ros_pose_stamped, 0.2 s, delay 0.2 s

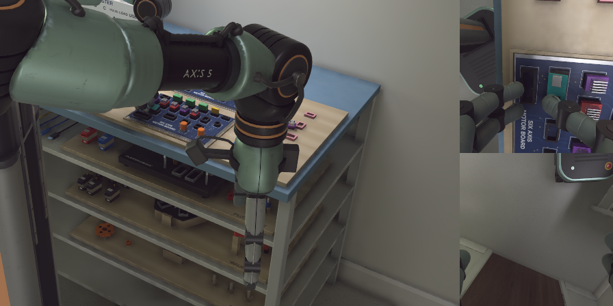R 326 -372 1068, 0 0 -100, 0 100 0, 126, tips 0 -75 146, 12 74 147, -12 74 147. L 118 356 839, -5 -10 -99, 48 87 -11, 17, tips 0 14 143, 12 -20 147, -12 -19 146. Base. Camera 266 -969 1584, 4 83 -55, 100 0 6
right_pose: {position: {x: 0.3261, y: -0.3716, z: 1.0682}, orientation: {x: 0.000, y: -1.000, z: -0.002, w: 0.000}}
right_gripper: {position: 0.1261}
right_thumb: {thumb_x: 0.0000, thumb_y: -0.0749, thumb_z: 0.1456}
right_index: {index_x: 0.0115, index_y: 0.0736, index_z: 0.1467}
right_middle: {middle_x: -0.0115, middle_y: 0.0736, middle_z: 0.1467}
left_pose: {position: {x: 0.1178, y: 0.3556, z: 0.8386}, orientation: {x: -0.251, y: -0.966, z: 0.054, w: 0.013}}
left_gripper: {position: 0.0170}
left_thumb: {thumb_x: 0.0000, thumb_y: 0.0142, thumb_z: 0.1435}
left_index: {index_x: 0.0115, index_y: -0.0202, index_z: 0.1469}
left_middle: {middle_x: -0.0115, middle_y: -0.0195, middle_z: 0.1463}
base: {forward: 0.0000, left: 0.0000, turn_left: 0.000}

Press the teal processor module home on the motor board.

right_pose: {position: {x: 0.3262, y: -0.3701, z: 1.0693}, orientation: {x: 0.000, y: -1.000, z: -0.001, w: 0.001}}
left_pose: {position: {x: 0.1187, y: 0.3577, z: 0.8269}, orientation: {x: -0.251, y: -0.966, z: 0.058, w: 0.014}}
left_gripper: {position: 0.0427}
left_thumb: {thumb_x: 0.0000, thumb_y: 0.0405, thumb_z: 0.1496}
left_index: {index_x: 0.0115, index_y: -0.0201, index_z: 0.1470}
left_middle: {middle_x: -0.0115, middle_y: -0.0189, middle_z: 0.1462}
base: {forward: 0.0001, left: 0.0001, turn_left: 0.000}
